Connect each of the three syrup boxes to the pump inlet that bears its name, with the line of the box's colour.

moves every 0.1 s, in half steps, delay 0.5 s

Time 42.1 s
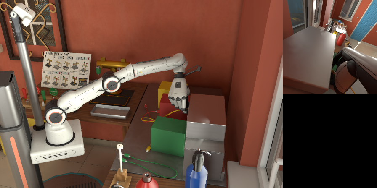C528 R562717599526596492464502407001t517552653i526583658m509564589r486561580l468559572e454676614

hold
hold
R500498498
R505498497t507523487i505476485
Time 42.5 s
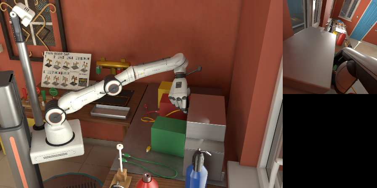C528 R562717599527596491464501407000t516553653i525584658m509564589r486561580l468559572e453675614

Rt503508497i502491496
R500498498t500499500i500499500
R498500500t501498500i500501500
R494500501t501498500i500502500
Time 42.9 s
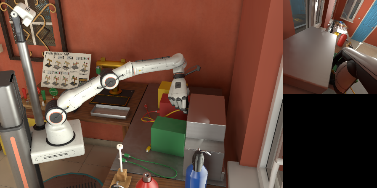C528 R561717599527596492467501406001t519551654i525583657m509564589r486561580l468559572e450668613

R488492502t501498500i500502500
R477482502t501494500i499505499m500499502r500499502l500499502
R465470506t503490500i498509498m500499508r500500505l500500504
R456466507t504492501i499507499m500497511r500497508l501499505
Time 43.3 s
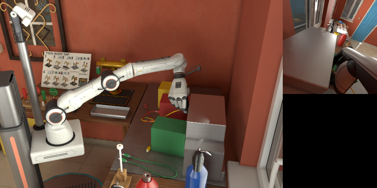C528 R562717599527596492467501406002t518551654i526584658m509564589r486561580l468559572e451670613

R469476505t504496501i500503500m500498511r500499504l502497508
Rm500500508r500496506
Rr500498507l500500504
Rt501500500m500501503l500500503
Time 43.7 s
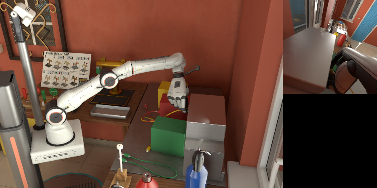C528 R560717600526596492467501406005t519549654i525587658m509564589r486561580l468559572e449666613

R496498501500498500500r500500503
R487494516498492498500r500500501
R476490535498484498500l501499501
R462486557496474497500
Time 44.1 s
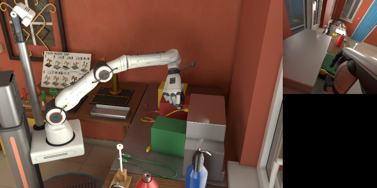C528 R554711601527596492467501406016t523540655i524594657m509561602r486558587l470556581e443657613

R452490573494466497500
R441496586495460495500
R439506585495460493500
R436514585497458493500
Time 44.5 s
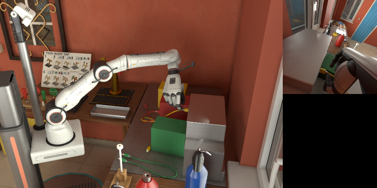C528 R553712603527596492470501405016t524540655i525594657m509562605r486557593l469556584e441655613

R434520582497458493500
R435524579499458492500
R435530579499458492500
R437532575501460494500
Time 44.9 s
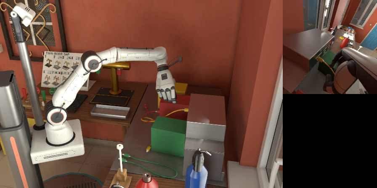C528 R544710618531595496494498400016t524540655i525594657m509562605r486557594l470555584e426641615

R439538575501460494500
R441544574501458494500
R448548571503458494500
R452558571503456496500
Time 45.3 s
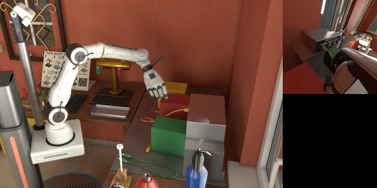C528 R531714637537593504525495403016t524540655i525594657m509562605r486557594l470555584e408630614

R459564568503458496500
R467570566504458499500
R471572564504458501500
R478574561502458500500
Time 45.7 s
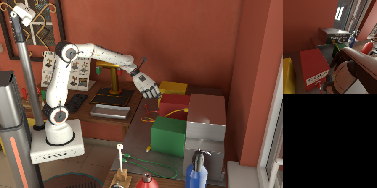C528 R517723655539591516553492416016t524540655i525594657m509562605r486557594l470555584e397626612

R483570556504460501500
R489560545504466503500
R493542529501476504500
R500520514502486502500
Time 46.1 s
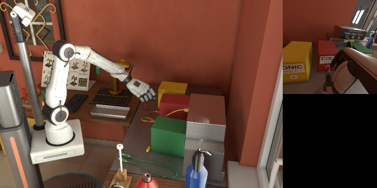C528 R507737672534590529577491437016t524540655i525594657m509562605r486557594l470555584e394626613

hold
hold
hold
hold
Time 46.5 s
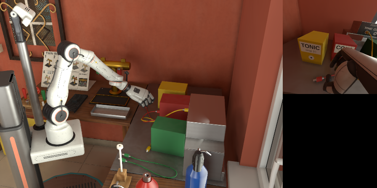C528 R502751684523590538591493459016t524540655i525594657m509562605r486557594l470555584e400628618

hold
R502498498
R503496496
R503496496
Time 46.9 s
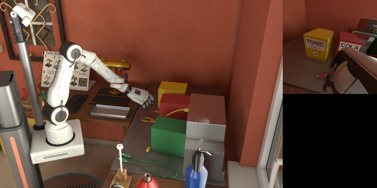C528 R501756687518590540594495468016t524540655i525594657m509562605r486557594l470555584e401629619

hold
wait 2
R501510508
R501522520
R503532529
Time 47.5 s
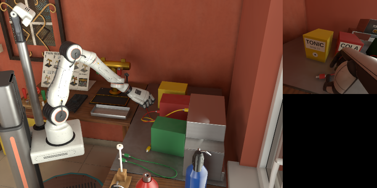C528 R502756687519590540594495467016t524540655i525594657m509562605r486557594l470555584e402629619

R503536531t500503500i500497500
R501534518t500505500i500495500
R499524504
R498510498t501506498i501493497m500500499r500501499l500500499
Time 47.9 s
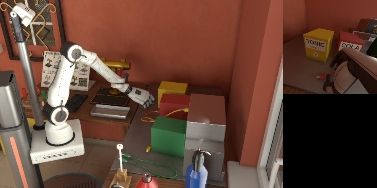C528 R502756687519590540594495467016t524540655i525594657m509562605r486557594l470555584e402630619

Rt500499500i500499500m499500500r500501500l500500501
Rt501501499i501496499l501500500
Rt501509496i502488495m500500497r500500497l500501497
Rt502520491i504479489m500500495r500500496l501500496
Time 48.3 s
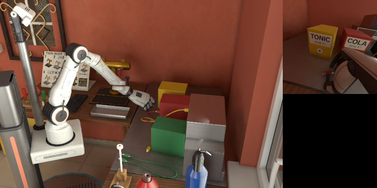C528 R503764693518590540594495467013t524542655i525591657m509562605r486557594l470555584e407634626

R500498498i503483491r500500496l501501496
R498506498500498500500t501514495i502487495m500500495r500500496l501501496
R500510498t499490506i498513507m500500503r500500503l500500503
R498514498t498489506i497513507m500500503r500500503l500498504
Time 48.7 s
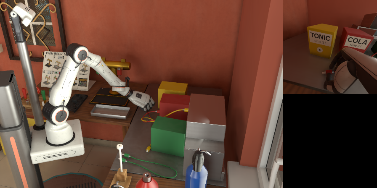C528 R503766693519590540594495467007t525545654i525586656m509562605r486557593l470555585e408635627

R498516498t499493506i499505507m500500507r499500505l500499505
R496518497t500504502i499503506
Rt500507500i499502506r500500502
Rt500507500i499502506r500500501
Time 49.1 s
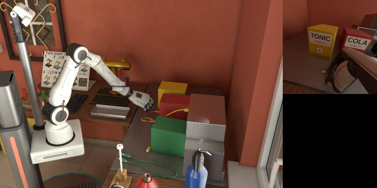C528 R503765693519590540595495468000t526557649i528574650m509562599r486557588l470557579e408634626

Rt500501499
Rt500501499
Ri499502505
Ri498502506
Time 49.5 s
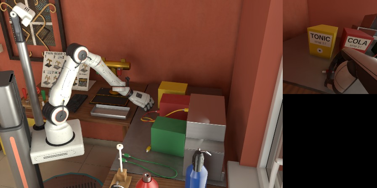C528 R503765693519589540595494468000t525551655i528575651m509562605r486557593l470555584e408635627

hold
Ri499502506
Ri499501505
Rt501507497i499503503m500500499r500500499l500500499
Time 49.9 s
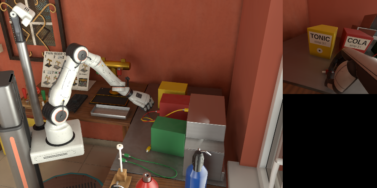C528 R503765693519589540594494468000t524551656i528574651m509562606r486557594l470555585e408635626

Rm500500498r500500498l500500498
Ri499503503m500500497r500500497
Rl501500498
hold
hold
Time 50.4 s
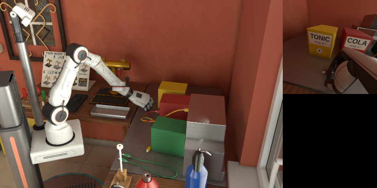C528 R503765693519589541594494468000t524550656i528572652m509562606r486557594l470555585e408634626

R498508500t501505498i499503504m500500499
R496498499t501503499i499506505m500500501r500500501l500500501
R498494500t501494500i498513505m499500502r500500502l500500502
R498492498t500486500i497519503m499500503r500500503l500500503
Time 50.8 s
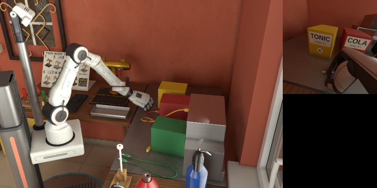C528 R503765693519589540595494468000t524552655i528573651m509562603r486557591l470555582e408635626

Rt500487501i497519502
Rt499492500i497515501m500500501
Ri499504500
Ri500498500
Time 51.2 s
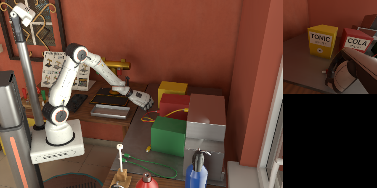C528 R503764693519590540595495468000t525554654i527575654m509562603r486557591l470555582e408634626

hold
Ri500497500
hold
hold
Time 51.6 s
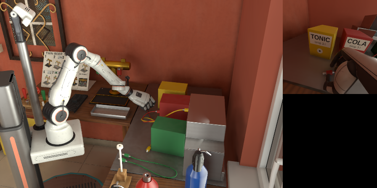C528 R503764693518590540595495468018t524540655i524597657m509562605r486557594l469555585e407634625

R498498500
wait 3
R503502494496490501500
R506506491494480501500
R504512490496484501500
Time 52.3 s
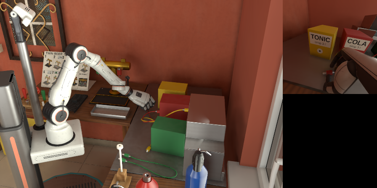C528 R503764693518590540595495468017t524540655i524594657m509562605r486557594l469555585e407634625

R499516496
R498514498
R500508498
hold
hold
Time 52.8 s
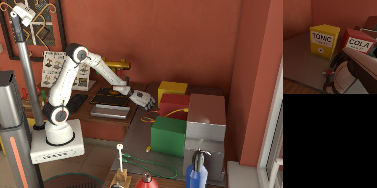C528 R503765693515591539597495475017t524540655i524594657m509562605r486557594l470555585e408634625

Rt500501501i500497500
Rt500504501i500495500
Rt500504500i501494500
Ri501494500
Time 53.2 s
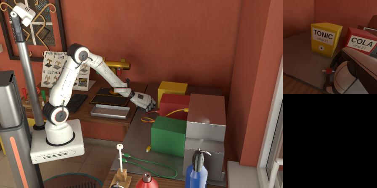C528 R503768692513591539597495478017t524540654i524594657m509562605r486557594l470555585e410635625

Rt500502500i501494500
Rt500502500i501494499
Rt500502500i501494499
Rt500503498i501495497r500500499l501500499
Rt501516493i502485491m500500496r500501496l501501497
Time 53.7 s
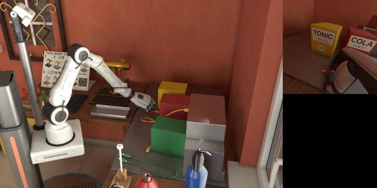C528 R503768692513591539597495478012t525542655i524590657m509562605r486557594l470555585e410635625

Rt503526487i505476485r500500496l501501496
Rt502522490i504481490m500500495r500500496l501501496
Rt502519492i503484493m500500495r500500496l501501496
Rt501515494i502489496r500500496
